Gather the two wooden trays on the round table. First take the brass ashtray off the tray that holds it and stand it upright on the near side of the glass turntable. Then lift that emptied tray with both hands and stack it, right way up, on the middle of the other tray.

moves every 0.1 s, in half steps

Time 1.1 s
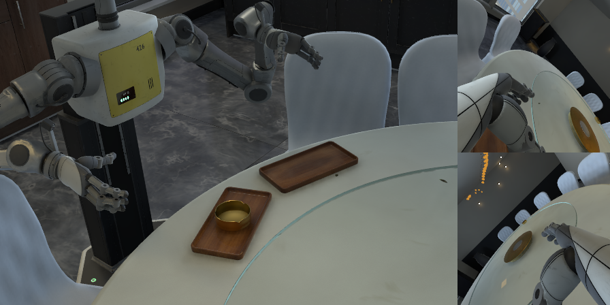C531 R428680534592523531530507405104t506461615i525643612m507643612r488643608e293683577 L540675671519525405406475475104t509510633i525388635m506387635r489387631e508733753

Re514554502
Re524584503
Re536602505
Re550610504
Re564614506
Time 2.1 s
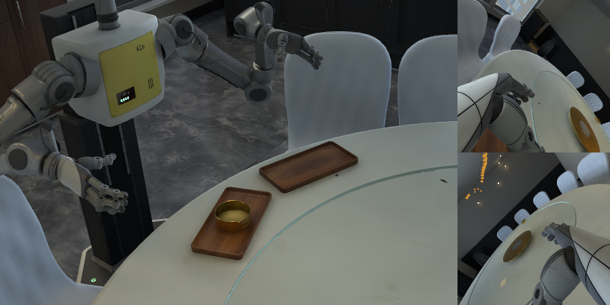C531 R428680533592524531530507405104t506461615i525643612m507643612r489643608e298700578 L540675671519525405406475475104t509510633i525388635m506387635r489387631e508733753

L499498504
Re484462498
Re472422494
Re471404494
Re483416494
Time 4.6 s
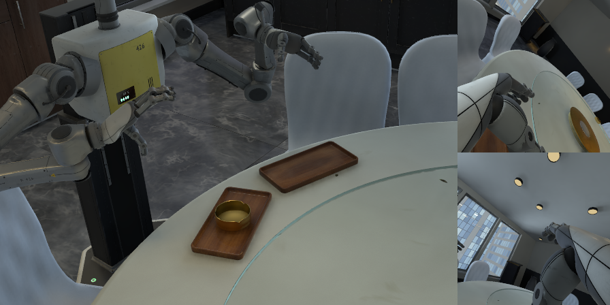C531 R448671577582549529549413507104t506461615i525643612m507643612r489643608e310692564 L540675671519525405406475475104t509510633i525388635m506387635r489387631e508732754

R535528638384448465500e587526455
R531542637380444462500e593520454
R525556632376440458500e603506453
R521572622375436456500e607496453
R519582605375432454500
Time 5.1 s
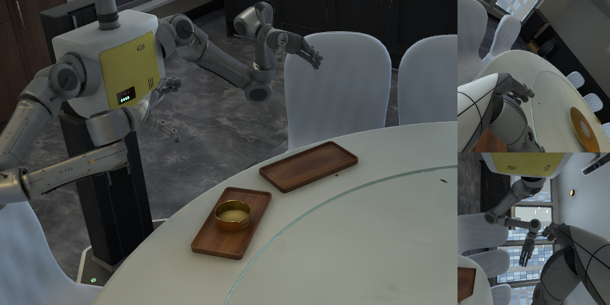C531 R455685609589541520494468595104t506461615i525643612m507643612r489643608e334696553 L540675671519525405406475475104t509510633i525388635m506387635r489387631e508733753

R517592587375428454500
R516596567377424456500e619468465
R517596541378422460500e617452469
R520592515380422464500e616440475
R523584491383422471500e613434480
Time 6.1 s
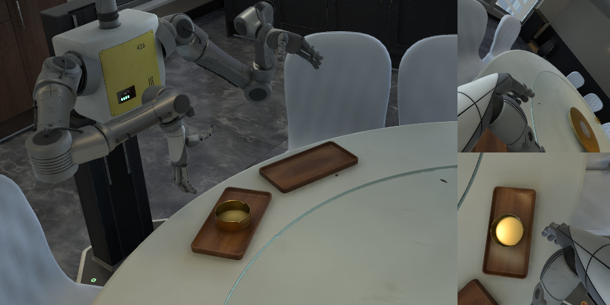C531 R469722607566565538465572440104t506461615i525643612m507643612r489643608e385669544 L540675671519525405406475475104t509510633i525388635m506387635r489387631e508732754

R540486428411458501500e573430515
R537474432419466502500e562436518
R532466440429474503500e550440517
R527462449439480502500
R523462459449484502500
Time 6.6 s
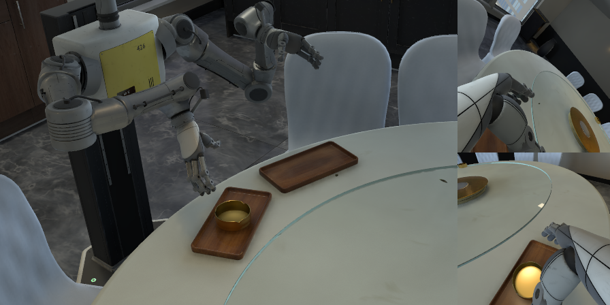C531 R478715590558581508487518403104t506461615i525643612m507643612r489643608e399653548 L540675671519524405406475475104t509510633i525388635m506387635r489387631e508732754

R518468468460490501500
R513476477472494500500
R506484489484496500500
R501492496
R498498500498500500500
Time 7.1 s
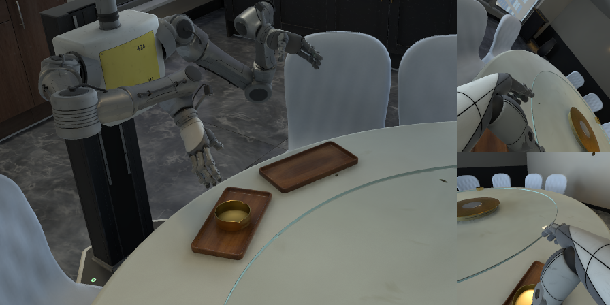C531 R481711585557582496492500400104t506461615i525643612m507643612r489643608e402647550 L540675671519524405406475475104t509510633i525388635m506387635r489387631e508733754

hold
hold
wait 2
R496498501
R494496501
hold
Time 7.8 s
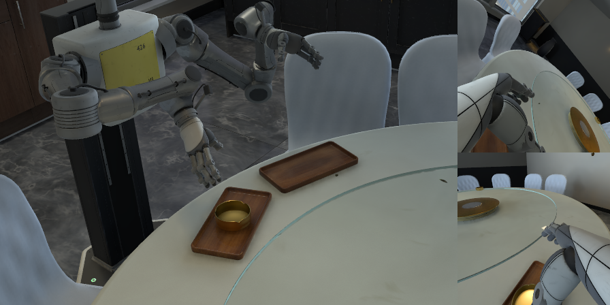C531 R480711585557582496492500400104t506461615i525643612m507643612r489643608e403647550 L540675671519524405406475475104t509510633i525388635m506387635r489387631e508733754

R496498499
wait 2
R500522500t500502502i500496504m500497503r500497503
R504548501t501506504i500493507m500493506r500494506
R506574499500502500500t501508508i500490509m500490509r500491509
R508590497t501512509i500489509m500489509r500490510
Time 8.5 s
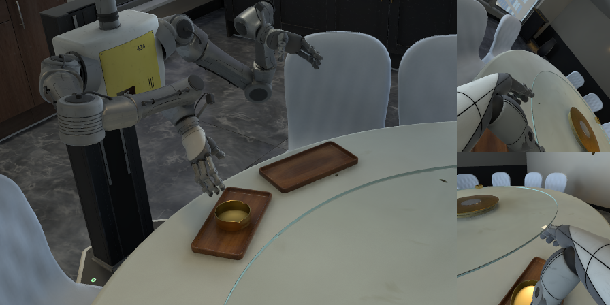C531 R481717585557582496492500400104t506465617i525638617m507638616r489639612e405653550 L540675671519524405406475475104t509510633i525388635m506387635r489387631e508733754

R508598497t501511507i500489509m500489509r500489509
R508600499t501511505i500489508m500489508r500489508
R504594499t501508503i500494504m500491507r500494504
R502582500i500494503m500496503r500495503
R500564500t500502501i500498501r500496503
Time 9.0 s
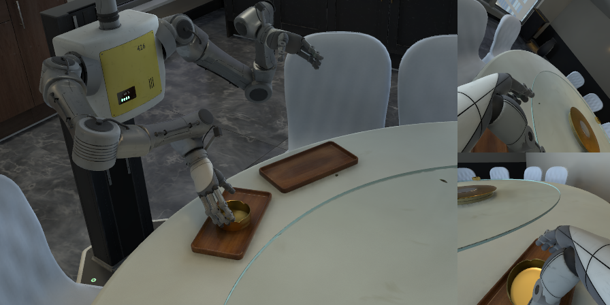C531 R484744584557582495491500400104t508482629i525623628m507622630r489624625e409670552 L540675671519525405406475475104t509510633i525388635m506387635r489387631e508732754

R498546500t498499500i500493504m500497501
R496524499t500497499i500501500m500499501r500500501
Rt500499498i500500501m500499501r500499500
Rt500499498
R498498502t500501500r500499500
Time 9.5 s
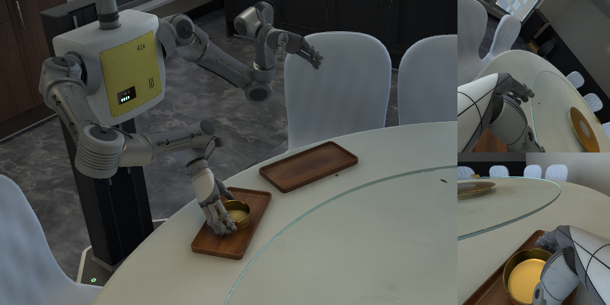C531 R484751584557582495491500400104t508480627i525621630m507621631r489621627e410674553 L540675671519524405406475475104t509510633i525388635m506387635r489387631e508733754

Rt500504501i500494502m500497501r500498501
Rt500501501i500496502m500499501r500500501
Rt500503502i500494503m500496503r500497502
Rt500503503m500496503r500496503
Rt501505503i500495503m500495503r500495503
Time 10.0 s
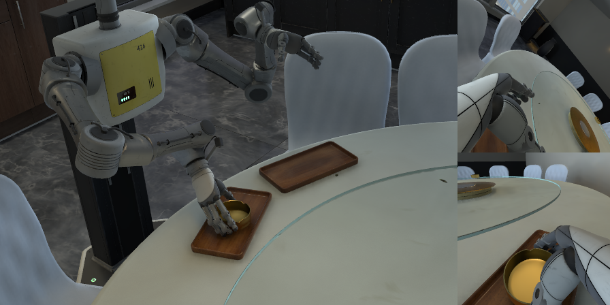C531 R484751584557582495491500400104t508483629i525615633m507618633r489619628e410674553 L540675671519524405406475475104t509510633i525388635m506387635r489387631e508733754

Rt501505503i500496502m500494502r500495502
Rt501506502i500495501m500494501r500494501
Rt501505502m500495500r500495501
Rt500501500i500502499m500495500r500496501
Rm500495500r500494500
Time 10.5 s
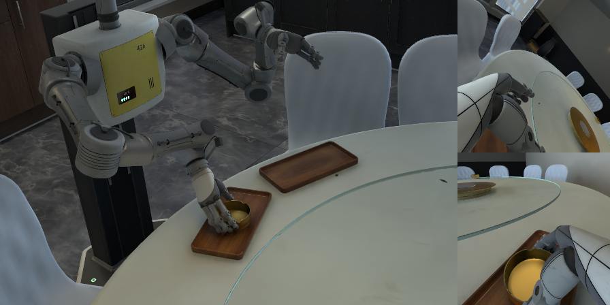C531 R484751584557582495491500400103t509490633i525610635m506609635r489611631e410674553 L540675671519524405406475475104t509510633i525388635m506387635r489387631e508733754

Rm500494501
Rt500499500m500495500r500495500
Rt500514503i500492502m500499500
Rt501529505i499484504m500496500
Rt501543503i499477504m500491500
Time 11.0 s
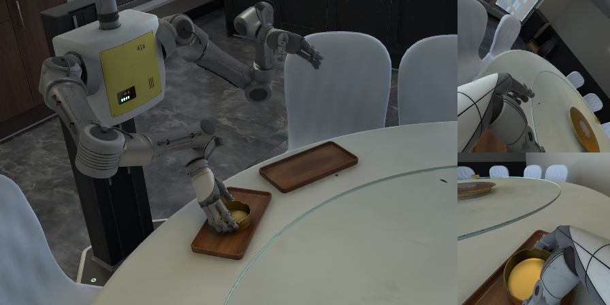C531 R484751584557582495491500400097t509495634i525608636m506607635r489605631e410674553 L540675671519524405406475475104t509510633i525388635m506387635r489387631e508733754

Rt500536502m500486500
R498498498t500533501i498476503m500483500r499498500
R498482498t499532500
R498460498t499532501
R502436498t499532501r500499500
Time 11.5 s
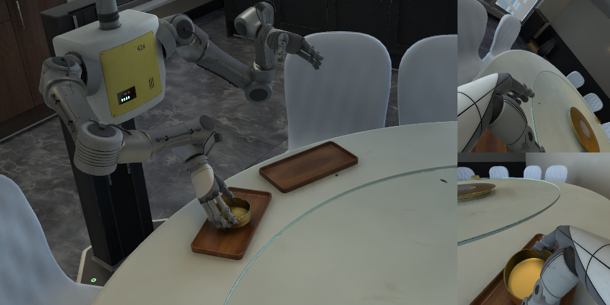C531 R484746584557582495491500400092t510498635i525607636m507606636r488604631e409672552 L540675671519524405406475475104t509510633i525388635m506387635r489387631e508733754

R507422495t499533501i499479503
R514426486t499533501
R521440479t498533501
R516464482t498533500i498478502
R507484493t498533500
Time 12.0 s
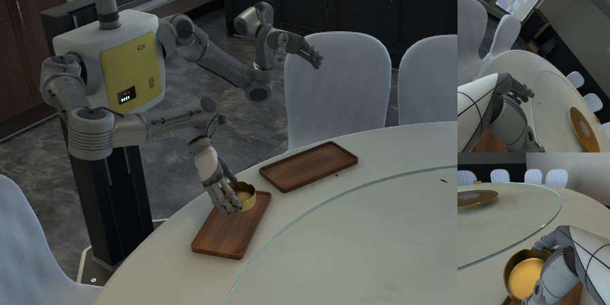C531 R488732581557582495491500400092t510498635i525606636m507606636r488603631e408661551 L540675671519524405406475475104t509510633i525388635m506387635r489387631e508733754

Rt498532501
Rt498533501i498480503
R500498498t498533501
R516496482500502500500t498533501
R537496464500504500500t497533501
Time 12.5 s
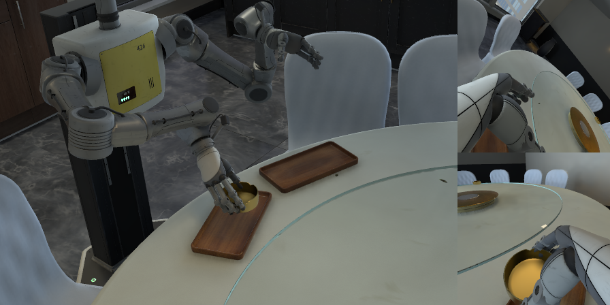C531 R491731578557582494490500400092t510498634i525607636m507606636r488603631e408661551 L540675671519524405406475475104t509510633i525388635m506387635r489387631e508733754

R555494449500504498500t497533501
R566492440500506498500t497533501
R573490433500506500500t497533501
R578490429500506500500t497533501
R578490427498506498500t497533501
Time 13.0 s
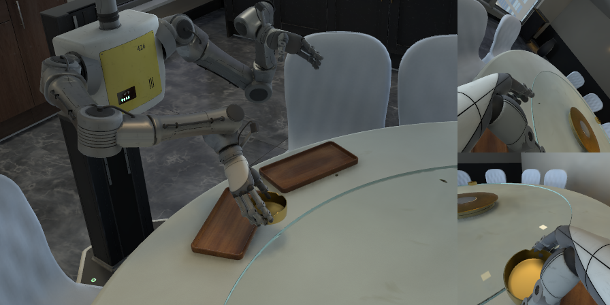C531 R507730564556583492486500401092t510498634i525607636m507606636r488603631e412661553 L540675671519525405406475475104t509510633i525388635m506387635r489387631e508732754

R578488427498506498500t496533501
R578488427498506498500t496533501
R580488428500506498500t496532501
R580492428500506498500t496532501
R578498429498508498500t496532501
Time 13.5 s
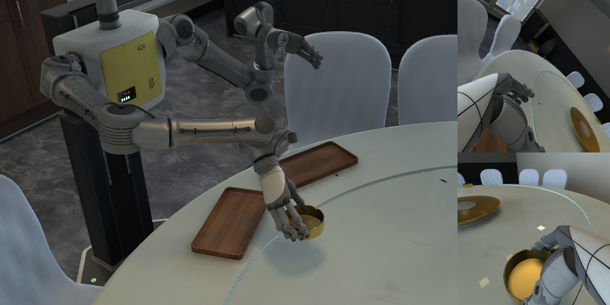C531 R531729543555583489480501402093t510498634i525607636m507606636r488603631e423664560 L540675671519525405406475475104t509510633i525388635m506387635r489387631e508732754

R571510437t496532500i499479502
R559524447498504498500t496532500
R539536463t495532500
R521542477t495533501
R508536487t495533501i498481503
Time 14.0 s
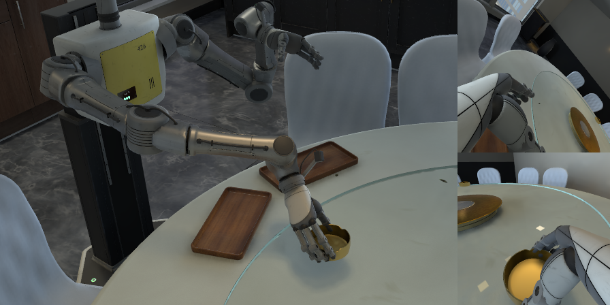C531 R543738532555583488478501403092t510497634i526605636m507605636r488603631e436672571 L540675671519525405406475475104t509510633i525388635m506387635r489387631e508732754

R503526494t495533501
R500510500t495533501m500485500
Rt495533500i498479502
Rt495532500
Rt495532500r500499500
Rt496524501i499485502m500488500
Rt498508501i500496501m500496500r500500501
R498502502t500500501i500501500m500501500r500501500
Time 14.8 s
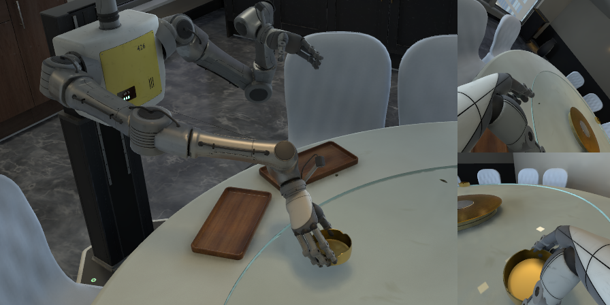C531 R543739532555582487477500403094t510496634i526606636m508606636r489603631e438674573 L540675671519524405406475475104t509510633i525388635m506387635r489387631e508733754

Rt500500501i500501500
R498500500t500501500i499500500m500501500r499502500
Rt500503500i499500500
R496498499t500501500i499501500m500502500r500504500
R496488501t499495498i499507497m499508498r500506500
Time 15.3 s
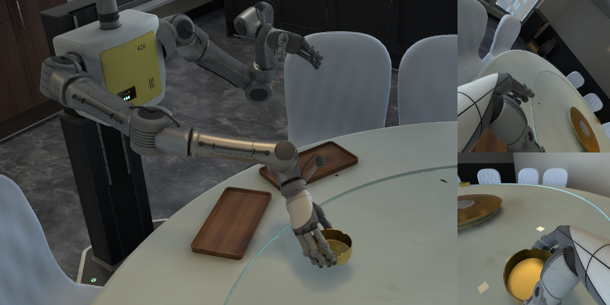C531 R543739532555582487478500403099t509494634i526610635m508608636r489605631e438674573 L540675671519524405406475475104t509510633i525388635m506387635r489387631e508732754

R496476501t499489495i499512494m499512496r500517496
R494454501t498487494i499512493m499510495r500514495
R490440503t499493497i500506497r500509496
R481424504t500498499i500501500m500502499
R475418507i500498501
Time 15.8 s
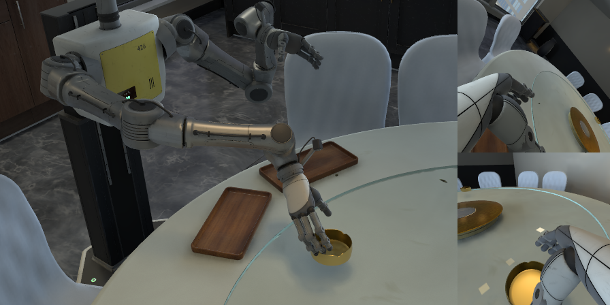C531 R542728532556582487478500403104t508482629i525622630m507620631r489621627e434667569 L540675671519524405406475475104t509510633i525388635m506387635r489387631e508732754

R471420506
R471434506
R479460503
hold
hold
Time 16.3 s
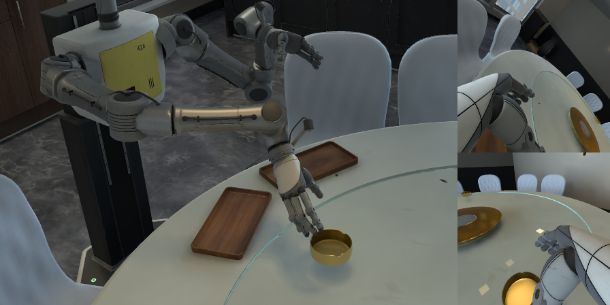C531 R537714533556582487478500403104t508483629i525620630m507621631r489621627e429658564 L540675671519524405406475475104t509510633i525388635m506387635r489387631e508733754

hold
hold
Ri499499501m499492501r500498501
Rt500502502i496497502m498467497r499480502
Rt501506504i493494504m499436474r499439488
Rt501507504i493493503m501439459r500429461
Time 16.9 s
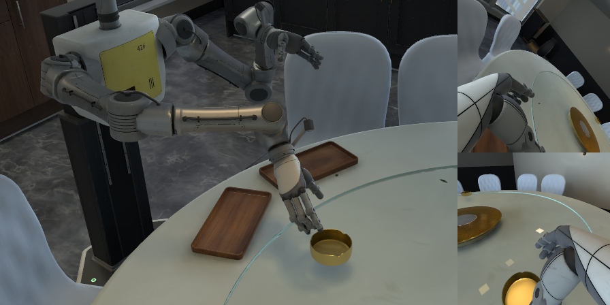C531 R537715533556582487478500403101t508484630i521618632m506584626r488595628e429658564 L540675671519524405406475475104t509510633i525388635m506387635r489387631e508732754

Rm501463458r501448445
Rm500488473r502481458
Rm501497488
Rm500499494r500500494
hold
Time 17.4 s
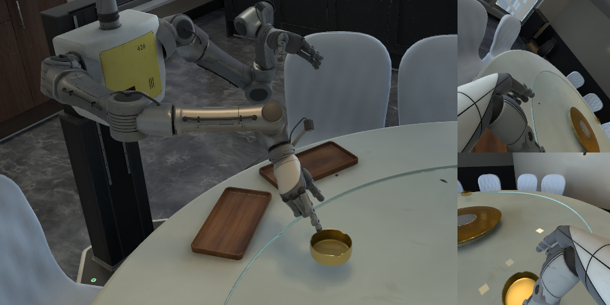C531 R537715533556582487478500403074t509490633i517612634m506547581r489544572e429658564 L540675671519524405406475475104t509510633i525388635m506387635r489387631e508732754

Rm500500499
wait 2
Li498500500m499509500r500503500
Li496500500m499532493r499526500
Li493500500m499556471r499558482
Li493500500m501551453r500563454
Lm502531455r501539446
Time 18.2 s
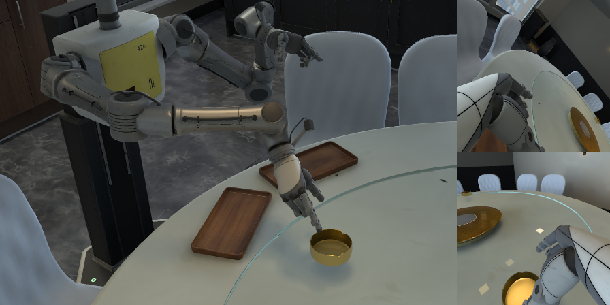C531 R537715533556582487478500403074t509490633i517612634m507547580r489544571e429658564 L540675671519524405406475475083t509510633i519388635m505434618r487431623e508732754

Lr502513463
Lm500503490r501502486
Lr501501493
Lm500500498
Lm500500499
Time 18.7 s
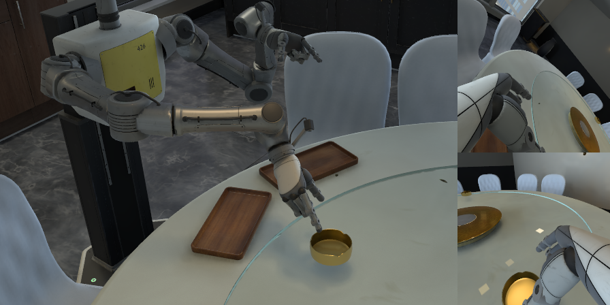C531 R537715533556582487478500403074t509490633i517612634m507547580r489544571e429658564 L540675671519524405406475475074t509510633i516388634m506453581r489457573e508732754

hold
R494498501t501504501i500493502 L494500497t500496501i500507502
R481500504502502498500t501507501i500489502 L486508480503496504500t501493501i500510502e517484494
R465502508504502499500t502510501i500487501 L475518460509490509500t502490501i500513501e541456497
R453504508506502501500t502510500i500489500 L465524443513486512500t502490500i500511500e579390528
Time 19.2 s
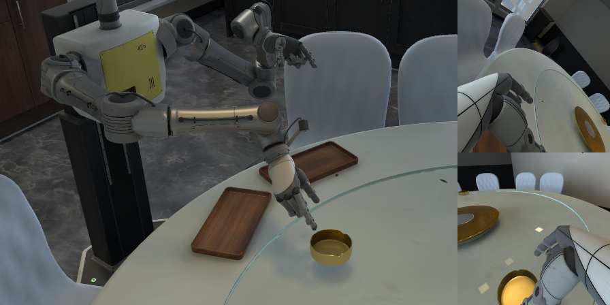C531 R533715535556582488477502403058t510499634i517599636m507547580r489544571e426658562 L537678666522528407409472470058t510501634i516400636m506453580r490457572e512729753

R448506509508502501500t502510500i500490500 L460530436514484514500t502491500i500509500e599340529
R440506512510502501500t502509500i500490500 L458540432516480518500t502491500i500509500e597350470
R429508515512502500500t502510500i500489500 L455544424518478520500t502490500i500510500e582376400
R426510515512502500500t502510500i500490500 L452540419520480521500t502490500i500510500e576356383
R432510513512502502500t502510500i500490500 L455536426518482518500t502491500i500510500e562328393
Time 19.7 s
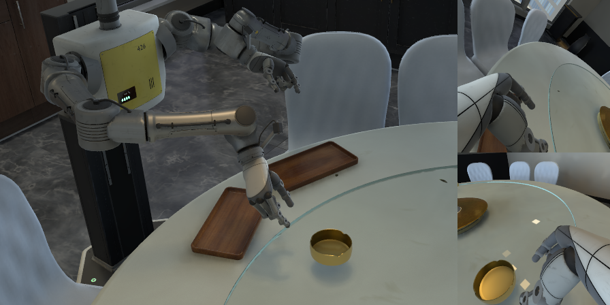C531 R517718538556583494475510404035t513514634i517584636m507547580r489544571e412657553 L527689647533544416421464450036t512486634i516415636m506453580r490457572e534693741

R436506514510502501500t502510500i500489500 L462536435518482518500t502491500i500510500e538334392
R429506517510502501500t501508500i499489500 L459540430519480523500t501492500i500511500e515364369
R423508518512502502500t501507500i499494500 L456542422521480523500t501492500i500506500e494402356
R421510518514502502500t502508500i500495499 L452544415521478523500t501492500i500507500
R421512518514504500500t500499500i501496499e465504487 L453546413519478523500i500502499e469464363
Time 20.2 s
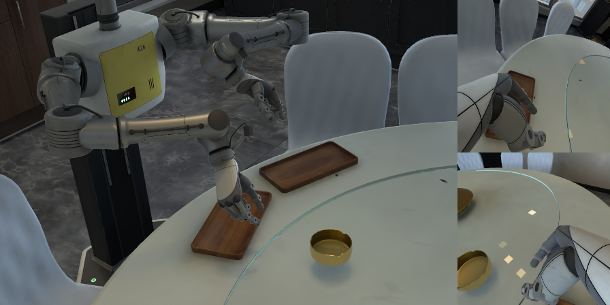C531 R498720542556583501472519406017t515526634i516572635m507547580r489544571e397656547 L517701628539562431439461431018t514474634i516427636m507453580r490457572e537663708

R421510518512504500500t500508498i501487497m500500498r500500498e434506481 L451548415519478523500t500493498i501513497m500500499r500499498e458464370
R419510520512502502500t500501500i500499500m500501500r501500500e434506483 L454548419519478523500t500500499i500502500m500500501r500499500e453464383
R419514518514502502500t500504501m500500501e435502488 L455550430519478523500t500498500m500500501e453474399
R425522521516502502500t500502501m500500501r500500501e439506490 L457556442517480522500t500495499i500503499m500499500r499500500e453490413
R431532519516502500500t501508498i501493498m500500499r500500499 L458564462514482520500t501482496i502517494m500500497r500500497e458496432
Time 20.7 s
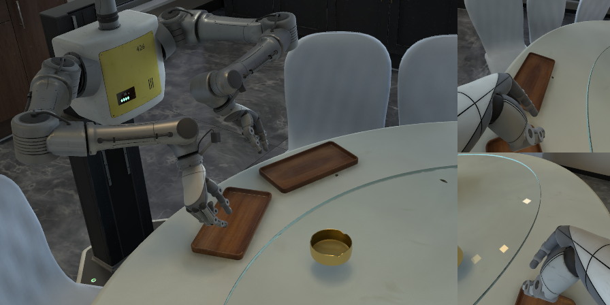C531 R478725547556583508470530410012t515530635i517569635m507547580r489544571e380656543 L506716609538579451463465414008t516468633i517434634m507453580r489456571e526656678

R437540518514502500500t500502500i499501501m500500499r499500500 L460572481510486515500t500501501i500498500m500500499r500501500e465498447
R451552518508502501500 L463582505t499502501i499496501m500500501e474496464
R468558514i499505501m500500501r500500501 L466586528t498508503i498488504r500500502e483500476
R487560510t500499500 L472584543i499495501m500500501e493516489
R497554508 L478572548
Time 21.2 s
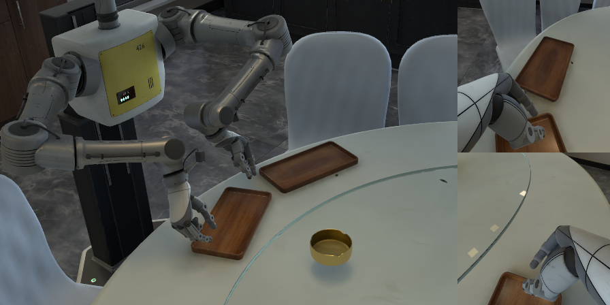C531 R469739550556582512468534411011t515531634i516569635m507547580r489544571e372662542 L497738613536582455468466412011t515469635i516431635m507453580r489456571e519656669

R503546506 L482558542
R503532504 L488540533502500502500
R502516502 L492520517
R500504502 L495506507
hold
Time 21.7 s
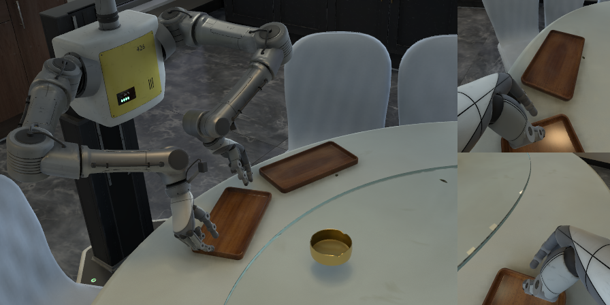C531 R470745550556582512468534411011t515531634i516569635m507547580r489544571e374667542 L495745619536582456468466411011t515469635i516431635m507453580r489456572e520662670

hold
hold
hold
R501496504 L501498504
R503496504
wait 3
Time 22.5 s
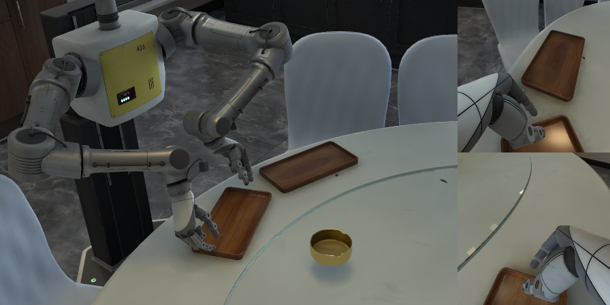C531 R471745550556582512468534411011t515531634i516569635m507547580r489544571e374667542 L495745619535582456468466411011t515469635i516431635m507453580r489456572e520662670

R498514504 L498514504
R498530504 L498532504
R499540504 L499540504
R499534504 L501534504
R499526504 L501526504
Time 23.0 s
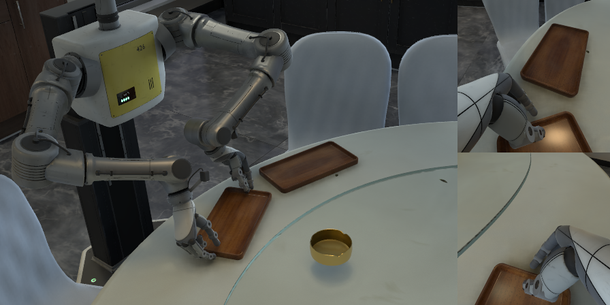C531 R470753551556582512468534411011t515531634i516569635m507547580r489544571e375671543 L495753619536582456468466411011t515469635i516431635m507453580r489456572e520666669

R500516502 L499516504
L498508504
L498504502
R499504504i499503501 Li499497501
Ri499504501 Li499496501
Rt500502500i499502501 Lt501496499i499497501
R499502504t501505500i500498501 L498500500t501493500i499501501
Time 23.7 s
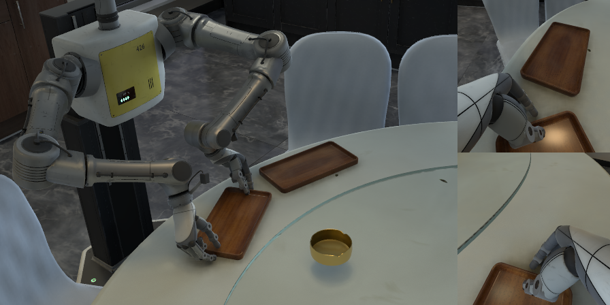C531 R470754551556582511468534411010t515531634i517567635m507547580r489544571e375672543 L495754619536582456468466411010t515469635i517433635m507453580r489456572e519668669

R499500506 L498500498t501494500i500501501
R501502506t501505500i500497500 Lt501496500i500502501
R501502504t501504500i500496500 L498502500t501495500i500503501
R500502502t501504500 L500502502i500504500
Rt500504500i499502500 L500504502t500496500i500505500
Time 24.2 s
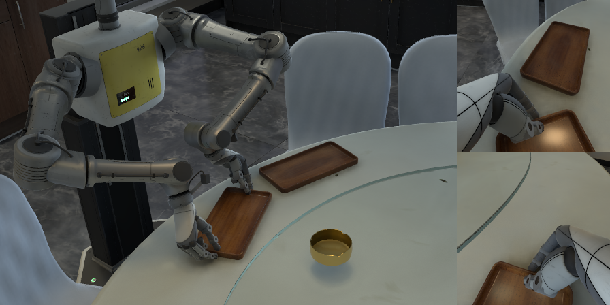C531 R471754551556582512468534411000t517538634i517562635m507547580r489544571e376673543 L495754619536582456468466411000t517460635i517438636m507453580r489456572e519668669

R499502504t500504500 Lt500499500i500501500
R499502504t501504500 Lt501486495i502512496m500500498r500500498
Rt500505498i500496499 Lt503473488i504523489m500500496r500500497
Rt501517493i503482494m500500497r500500497 Lt504465482i506531483r500500497
Rt503529486i505471486 Lt504467483i506531483m500500497r500500497
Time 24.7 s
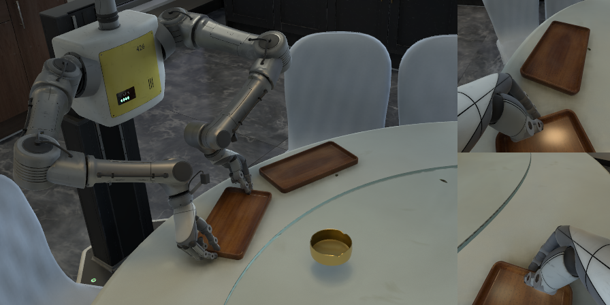C531 R471755551556582512469534411000t517542634i517561635m507547580r489544571e376673543 L495754619536582456468466411000t517458634i519441635m507453577r489456569e519668669

Rt503532484i506470484m500500496r500500497 L500500502t504467483i505532482m500500497r500500497
R500496502t504532484i506470484m500500497r500500497 L500496502t504467484i506531483m500500497r500500497
R500488502t503531484m500500497r500500497 L500488502t504466483m500500497r500500497
R500476502t503528487i505474487m500500497r500500497 L500476502t504466483m500500497r500499497
R498466504t502520492i504481492m500500497r500500497 L498468502t504466483m500500497r500499497
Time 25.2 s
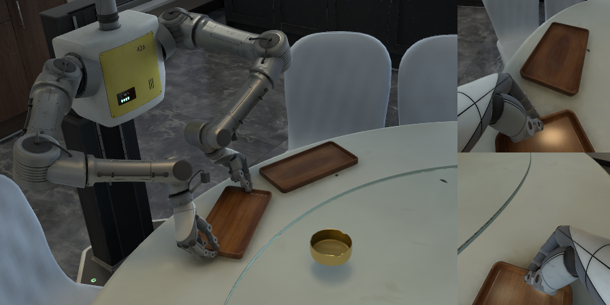C531 R471753551556582512468534411000t517543633i518560634m507548575r489544566e375672543 L495753619536582456468466411000t517458634i518441635m507453573r489456564e519667669

R499462504t501513495i502488495m500500497r500501497 L498462504t504466483m500500497r500499497
R500460502t501513495i499488495m500500497r500501497 L500460502t504466483m500500497
R500464502t502517493i495485493m500500497r500501497 L502464502t504466483m500499497r500499498
R500470502t502520492i501481492m500500497r500501498 L500472502t504466483
R500480502t503523490i503478490m500501497 L500482502t504466483r500498499
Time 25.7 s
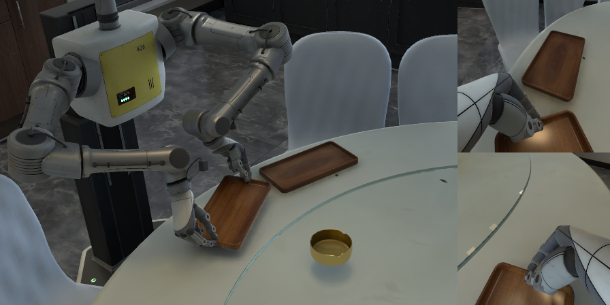C531 R470744551556582512468534411000t517543633i519560634m507548570r489545561e374667542 L495744619535582456468466411000t517458634i518441635m507452568r489454561e520661670

R499490504t504526488i504475488r500502499 Lt504466483
Rt504529486i504473486 Lt504466483
Rt504531485i504471484 Lt504466483
R501498506t505531485 L501498504498500500500t504466483
R506496515500502500500t504530485 L513496512498502500500t504466483
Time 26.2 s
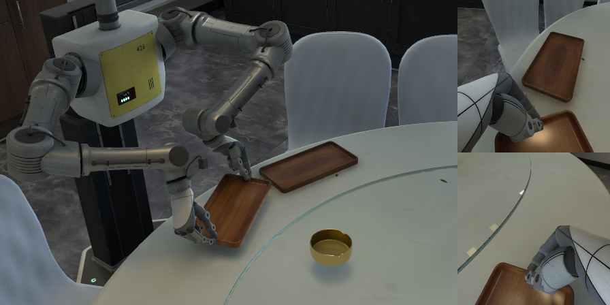C531 R470743551556582512468534411000t517543633i519559634m507549568r489547560e374666542 L495743619536582456468466411000t517458634i518441635m507451568r489453560e520660670

R513494528500506500500t504530484i505471484e530500502 L527496522498506500500t504466483
R519494543500510500500t505530484 L544494532498510500500t504466483
R523492553500514500500t504530485 L555494539500514500500t504466483
R530492564500516500500t504530485 L565492545500516500500t504466483
R533492571500518500500t505530485 L574490550500518500500t504466483
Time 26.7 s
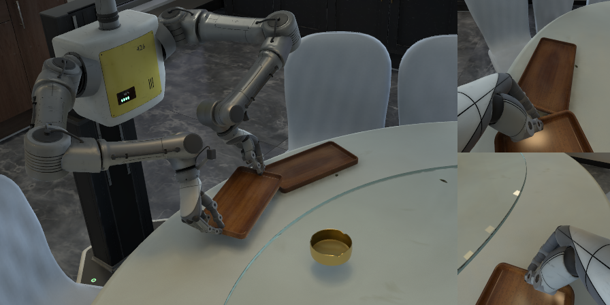C531 R476742561557582506460534415000t517543633i518559634m507549568r489547560e385668544 L506742626531582452460466415000t517458634i518441635m507451568r489453560e528656682

R536494577500520500500t505530485 L578492552500518500500t504467483
R538494580500520500500t505530485 L580494553500520500500t504466483
R538494580500520500500t505530485 L580496553498520500500t504466483
R538496582502520500500t505530485 L580494553498520500500t504467483
R538498582502520500500t505530485 L578496550500518500500t504466483
